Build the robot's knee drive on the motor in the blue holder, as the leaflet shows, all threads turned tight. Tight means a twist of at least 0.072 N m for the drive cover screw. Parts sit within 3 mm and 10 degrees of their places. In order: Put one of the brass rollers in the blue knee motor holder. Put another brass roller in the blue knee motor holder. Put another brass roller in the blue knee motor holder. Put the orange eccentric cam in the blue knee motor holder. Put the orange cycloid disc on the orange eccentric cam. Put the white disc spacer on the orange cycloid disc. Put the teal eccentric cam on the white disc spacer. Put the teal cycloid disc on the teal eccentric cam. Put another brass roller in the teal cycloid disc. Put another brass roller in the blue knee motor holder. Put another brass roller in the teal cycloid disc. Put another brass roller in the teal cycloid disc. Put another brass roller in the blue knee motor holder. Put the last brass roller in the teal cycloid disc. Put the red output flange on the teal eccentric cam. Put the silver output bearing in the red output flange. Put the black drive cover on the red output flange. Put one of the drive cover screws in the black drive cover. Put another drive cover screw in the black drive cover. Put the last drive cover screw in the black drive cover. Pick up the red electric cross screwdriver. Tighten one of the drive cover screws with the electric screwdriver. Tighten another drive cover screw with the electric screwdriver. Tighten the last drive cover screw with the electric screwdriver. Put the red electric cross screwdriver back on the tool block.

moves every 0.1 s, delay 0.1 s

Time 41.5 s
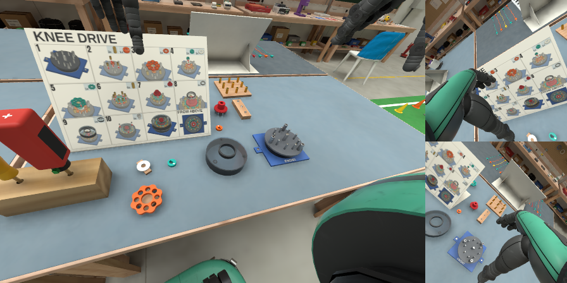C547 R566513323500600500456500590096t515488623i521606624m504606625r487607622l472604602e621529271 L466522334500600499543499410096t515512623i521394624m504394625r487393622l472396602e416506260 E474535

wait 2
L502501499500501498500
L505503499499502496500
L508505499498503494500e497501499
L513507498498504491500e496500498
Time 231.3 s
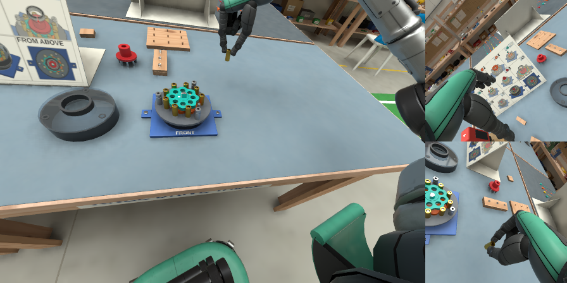C553 R513542347501600499403501524001t515534625i516556626m506544567r490541560l478540554e600524300 L401492289498598517508517402096t515512623i521394624m504394625r487393622l472396602e382509201 E474535

R477500441498478499500t500510497i501490497m500500499r500501499l501500499e501497499
R477500441498478499500t500511497m500500498r500501498l501501498
R478502445498479499500m500500497
R480502452498482500500t501510497i502490497m500501498r500501498l500501498
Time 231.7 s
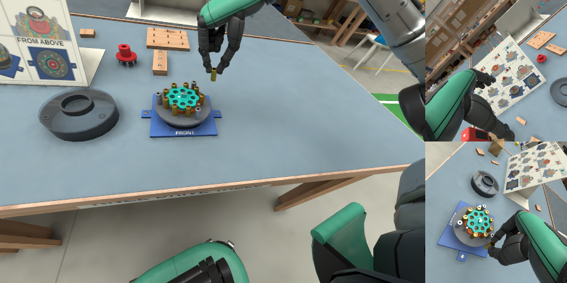C553 R504542326503600499400503496000t514535624i516556626m507544565r490542558l479541553e599524301 L401492289498598517508517402096t515512623i521394624m504394625r487393622l472396602e382509201 E474535

R487506468499488500500
R493509483499494500500
R497506493t501508498i501491497
R499502498t501505499i500493498m500499501r500499501l500499501
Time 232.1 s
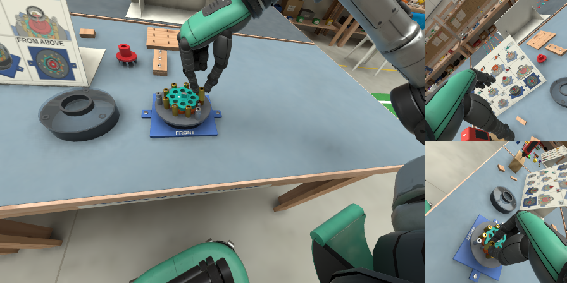C553 R500545316503600498401503485000t514535625i516556626m506545564r490543557l478542552e597525302 L401492289498598517508517402096t515512623i521394624m504394625r487393622l472396602e382509201 E474535

Rm500499502r500499502l500499502
Ri501494498
Rt501507498m500500502r500500502l501500502
R500502502497500503500
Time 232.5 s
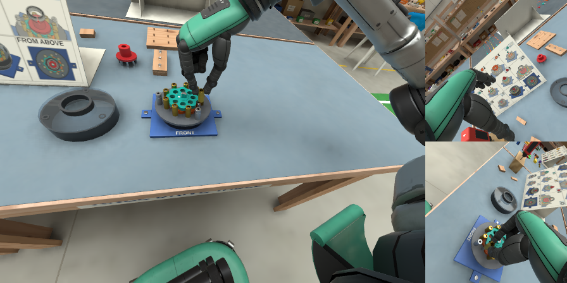C553 R500545316503600498401503485001t514534625i516556626m506544566r490542559l478541554e597525302 L401492289498598517508518402096t515512623i521394624m504394625r487393622l472396602e382509201 E474535

R500505505495500505500
R500504504
R500502501
hold
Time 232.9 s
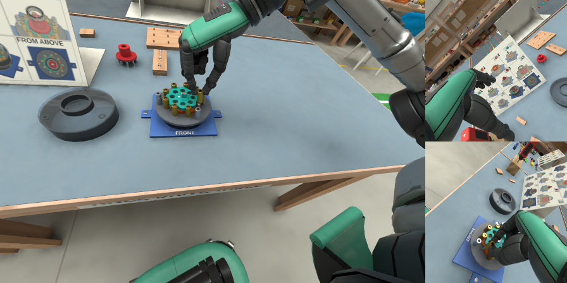C553 R500547318499600493401498485000t515535625i516556626m507544567r490542560l479541554e599526301 L401492289498598517508518402096t515512623i521394624m504394625r487393622l472396602e382509201 E474535

R500501499
R500502499500500501500
R500503500
R501503500
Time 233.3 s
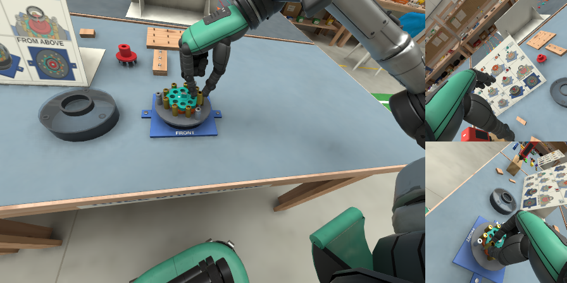C553 R500548317498600493401497485000t515535625i516556626m507544567r490542560l479541554e599526301 L401492289498598517508518402096t515512623i521394624m504394625r487393622l472396602e382509201 E474535

R501502500
R501502499
R501503499
hold
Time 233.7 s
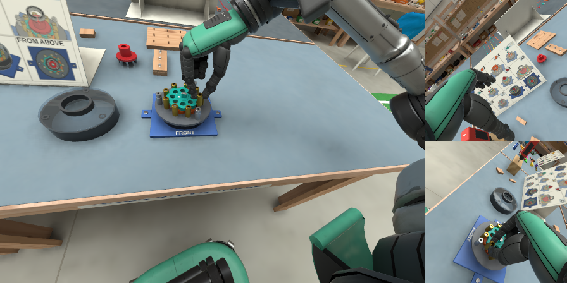C553 R500549317498600493401497485000t515535625i516556626m507544567r490542560l479541554e600527300 L401492289498598517508518402096t515512623i521394624m504394625r487393622l472396602e382509201 E474535

hold
hold
R500500500
R499501501
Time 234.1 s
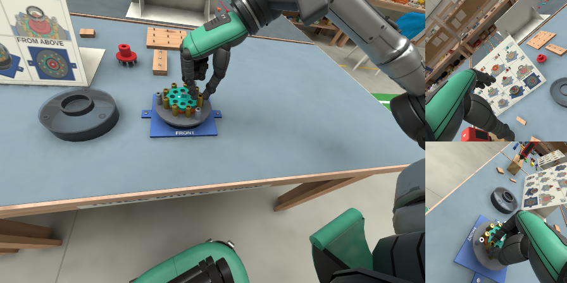C553 R500550317498600493401497485000t515535625i516556626m507544567r490542560l479541554e600527300 L401492289498598517508518402096t515512623i521394624m504394625r487393622l472396602e382509201 E474535

R499506501499500500500
R499511500t502505499i501495499m500500501
R500508500t500502500i500498500m500500501
Rt500499500i500501500m500500499
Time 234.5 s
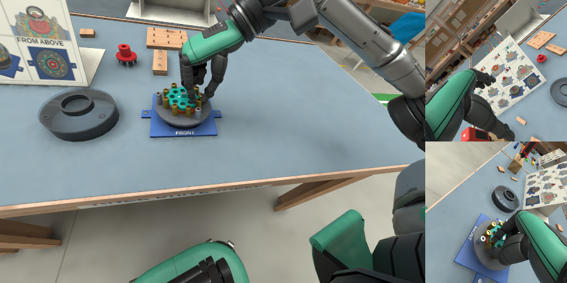C553 R500553317498600492401497485001t515534625i516556627m507544568r490542560l479541554e600528300 L401492289498598517508517402096t515512623i521394624m504394625r487393622l472396602e382509201 E474535

Rm500500499
Rt500498499i500502499
Rt500498500i500503500
Rt500495500i499507500m500500501r500500501l500500501
